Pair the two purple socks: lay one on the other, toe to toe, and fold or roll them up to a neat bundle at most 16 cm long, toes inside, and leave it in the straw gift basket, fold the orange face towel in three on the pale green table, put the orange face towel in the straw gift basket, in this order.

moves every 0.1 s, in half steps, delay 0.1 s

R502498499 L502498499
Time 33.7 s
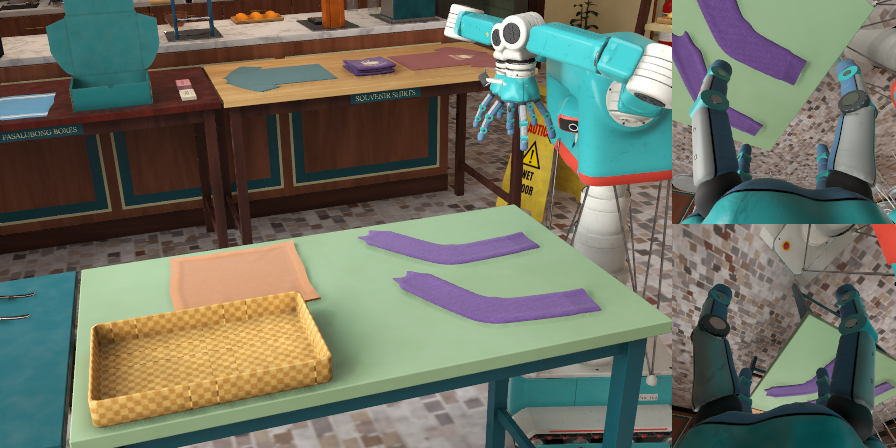C523 R600634710500600500497500400126t500427623i572500623m500572623r428500623e585583780 L590617629500600500502500600126t500573623i573500623m500427623r427500623e639577578

hold
R502500499e500496500 L502500499e502490499
Re500490500 Le504480498
Re500486500 L503498501e504474498
R501498502e500488500 Le504476498
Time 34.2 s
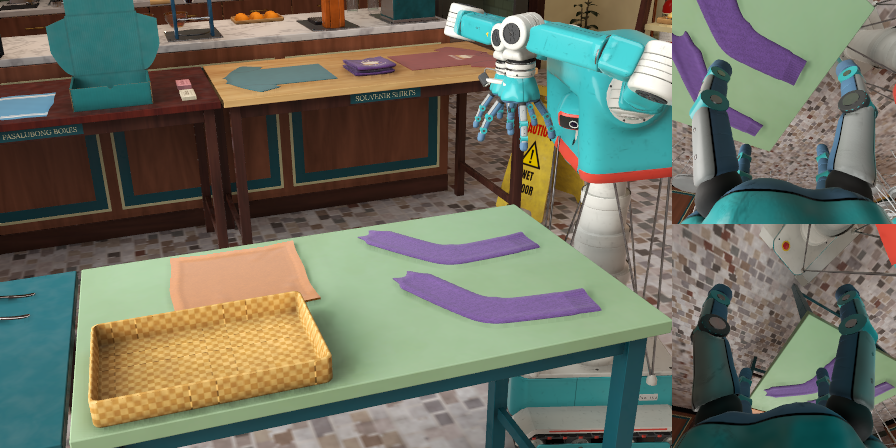C523 R600634710500600500497500400126t500427623i572500623m500572623r428500623e586581780 L590617629500600500502500600126t500573623i573500623m500427623r427500623e640574578

Re501488502 Le502478499
Re500490500 L500496500e502484499
hold
hold
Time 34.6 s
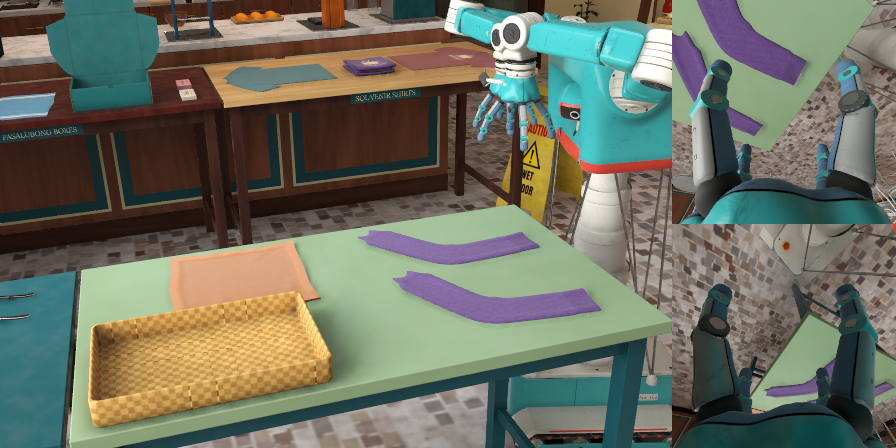C523 R600634710500600500497500400126t500427623i572500623m500572623r428500623e586579780 L590617629500600500502500600126t500573623i573500623m500427623r427500623e640570578

R502496499
hold
hold
B499500499
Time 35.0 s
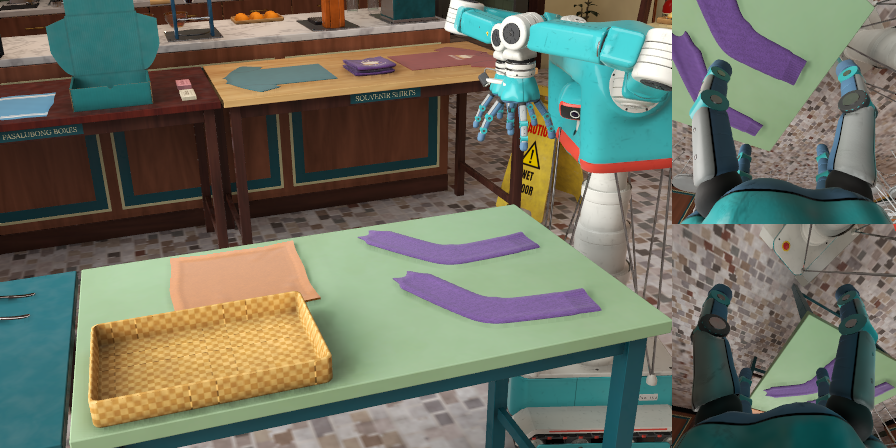C523 R600634710500600500497500400126t500427623i572500623m500572623r428500623e586579780 L590617629500600500502500600126t500573623i573500623m500427623r427500623e640570578

B492500491
B480500474
R507496501 L507496501 B468501457
B463500449
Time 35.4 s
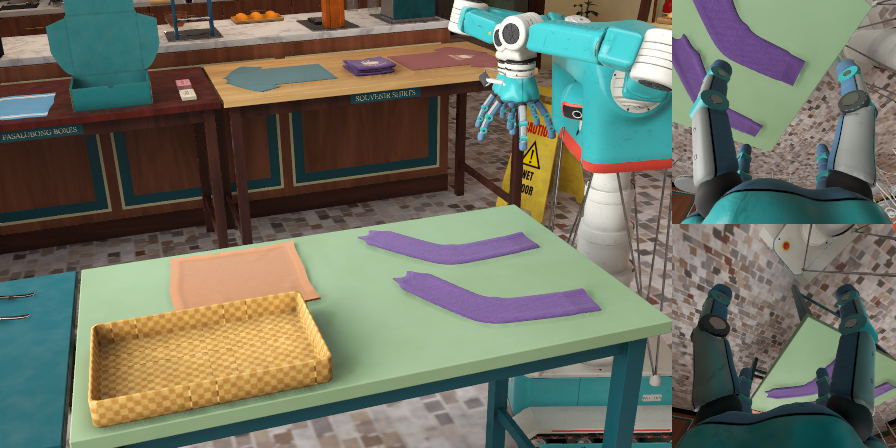C523 R606634712500600500493500400126t500427623i572500623m500572623r428500623e598578784 L592617632500600500507500600126t500573623i573500623m500427623r427500623e640570579

B465498451
B475497457
R498498501 B489497468
B504496474
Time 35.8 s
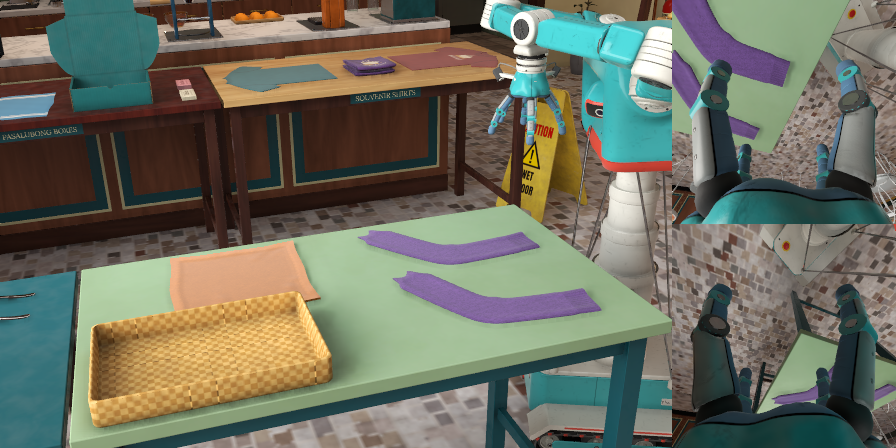C523 R619634718499600500482500402126t500427623i572500623m500572623r428500623e615579790 L597617639499600500517500599126t500573623i573500623m500427623r427500623e637570582

B519496473
B533496468
B544497467
B552496457
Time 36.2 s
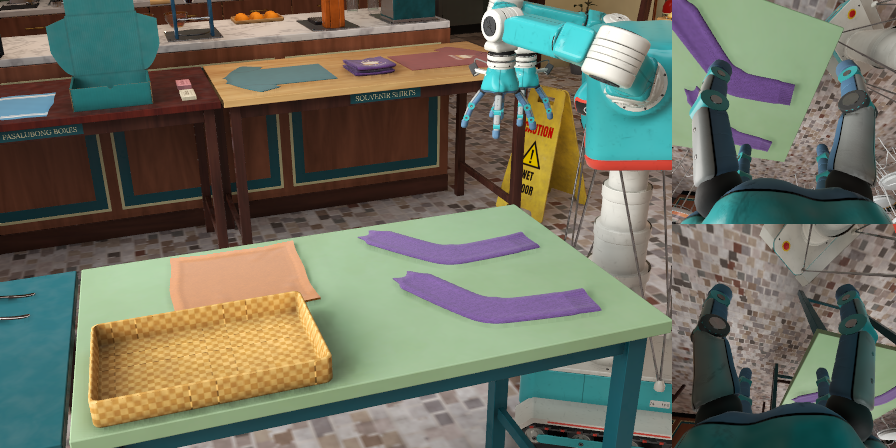C523 R609634730499600500470500404126t500427623i572500623m500572623r428500623e612578803 L578617654500600500529500596126t500573623i573500623m500427623r427500623e607570594

B558495449
B560494447
B558494450
B553493461
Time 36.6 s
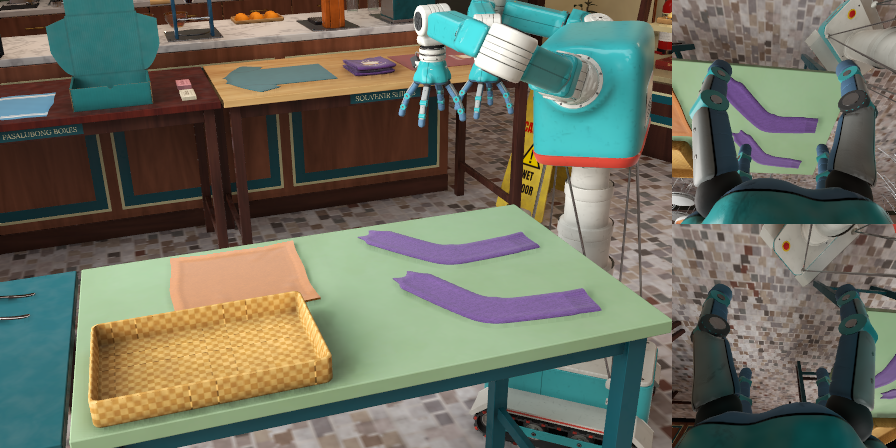C523 R588634752500600500452500412126t500427623i572500623m500572623r428500623e607578824 L542617685500600500548500588126t500573623i573500623m500427623r427500623e558570620

B545492476
B534491489
L505496496 B521490503
L508494493 B510488517
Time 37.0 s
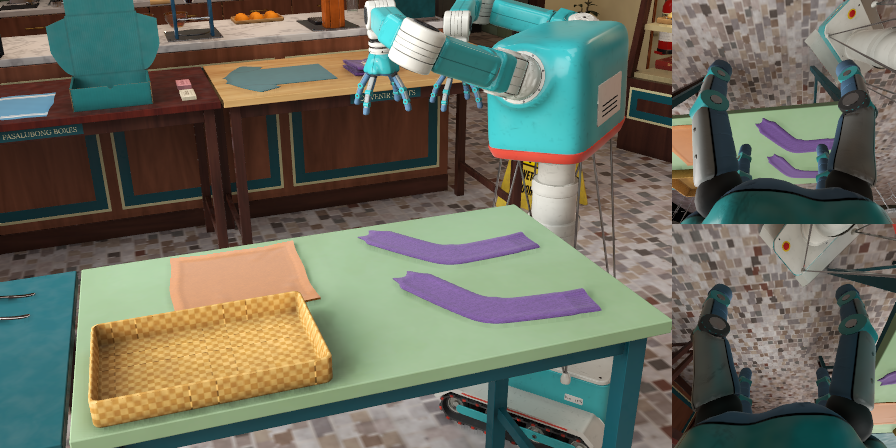C523 R576634769500600500441500420126t500427623i572500623m500572623r428500623e604579835 L522617709500600500559500581126t500573623i573500623m500427623r427500623e534570638

R506496493 B509488526
B517490528
B526491542
R493500505 L495502504 B534492560
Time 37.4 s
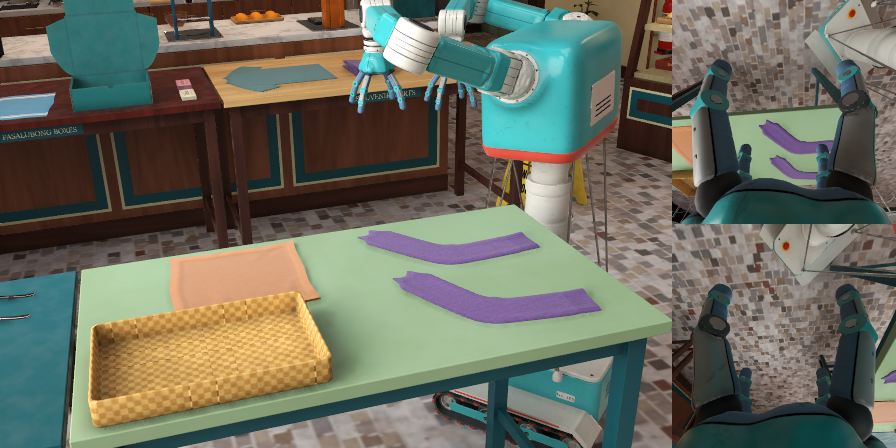C523 R571634771499600500443500418126t500427623i572500623m500572623r428500623e595579838 L518617709500600500557500582126t500573623i573500623m500427623r427500623e532570639

L502498495 B543495574
B551498582
L496500500 B557501590
R497500499 B563503595
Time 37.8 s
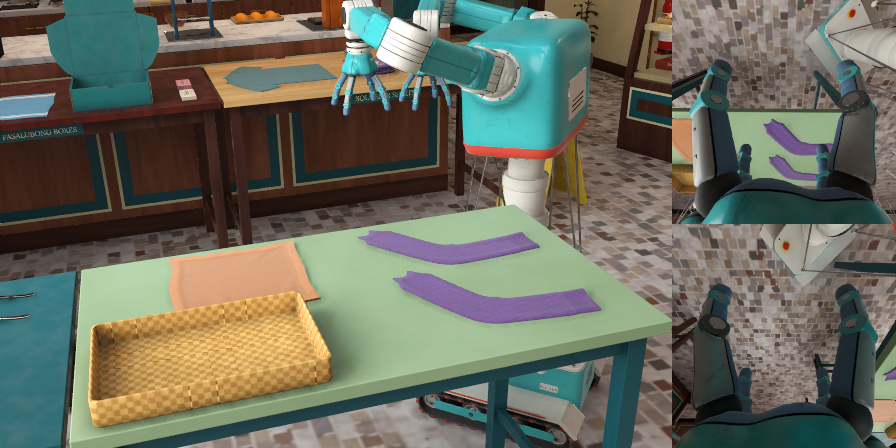C523 R551634772500600500455500411126t500427623i572500623m500572623r428500623e561579842 L507617703500600500545500590126t500573623i573500623m500427623r427500623e532570634

B567507592
B568510585
B569511578
B568513563
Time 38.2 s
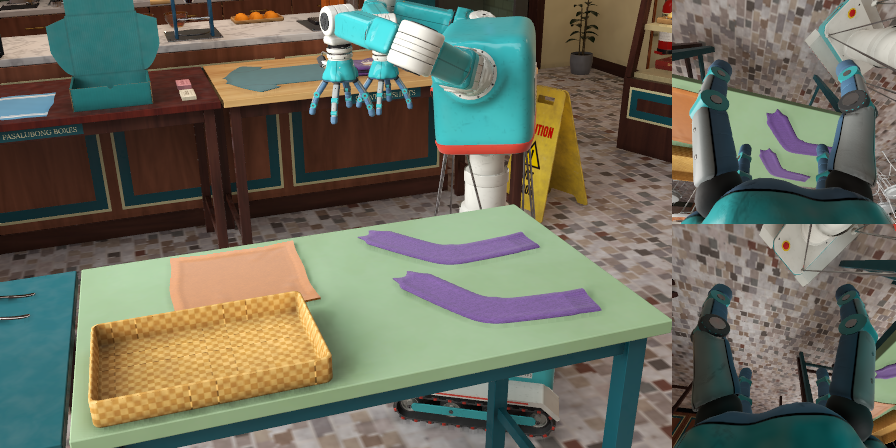C523 R520634764500600500481500402126t500427623i572500623m500572623r428500623e511579834 L498617685500600500518500598126t500573623i573500623m500427623r427500623e541570626

B565514548
L498498501 B559515540
B553516533
L502498499 B545517525
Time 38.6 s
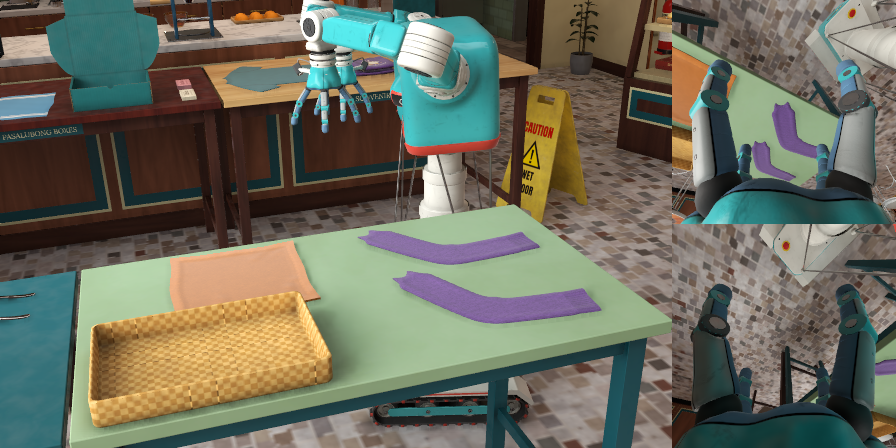C523 R493634753500600500502500400126t500427623i572500623m500572623r428500623e471579820 L488617672500600500497500600126t500573623i573500623m500427623r427500623e541570623

B535518516
B526519506
L505496502 B517520496
R505496502 B506521486
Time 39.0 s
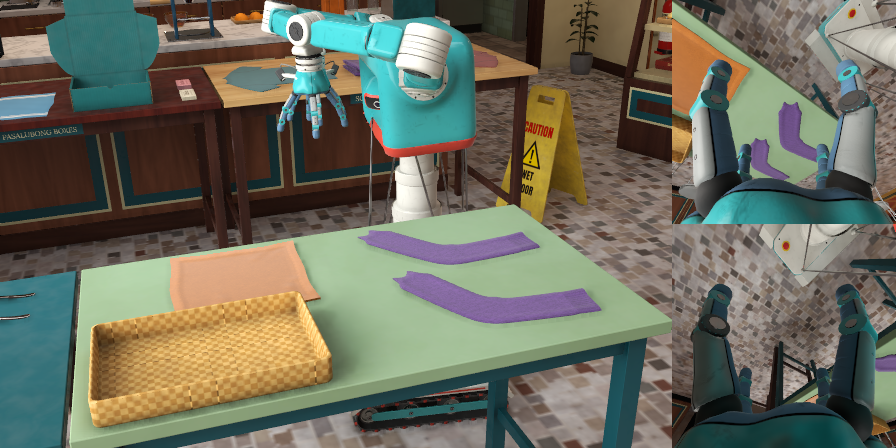C523 R479634745500600500513500401126t500427623i572500623m500572623r428500623e452579812 L482617664500600500486500599126t500573623i573500623m500427623r427500623e540570622

L503496501 B499522483
B497521500
B497520518
L503498497 B498520530
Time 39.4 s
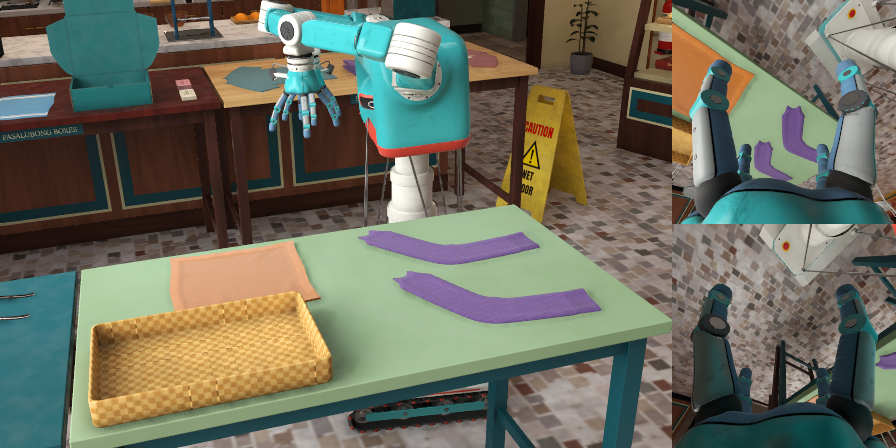C523 R477634746500600500511500401126t500427623i572500623m500572623r428500623e452578813 L478617665500600500488500599126t500573623i573500623m500427623r427500623e537570622

B500521539
R501498497 B501523541
B501524542
B502525548
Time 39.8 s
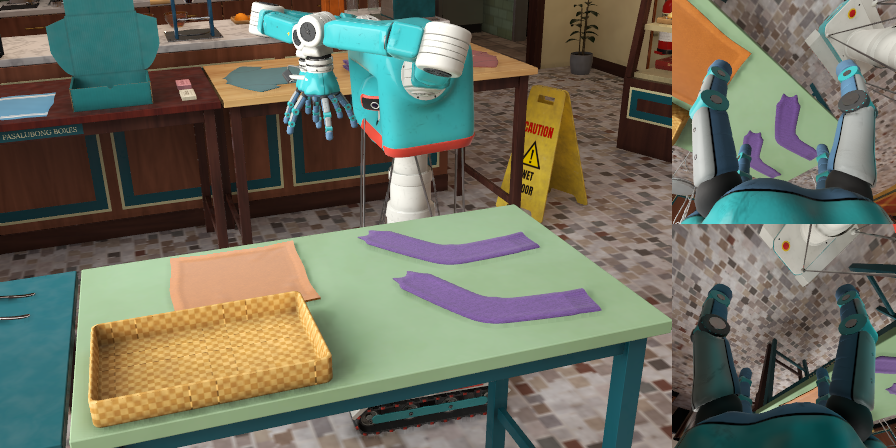C523 R478634737500600500525500403126t500427623i572500623m500572623r428500623e444579799 L491617657500600500475500597126t500573623i573500623m500427623r427500623e556570623

B503527554
B504529556
B505532556
L503498501 B506534557
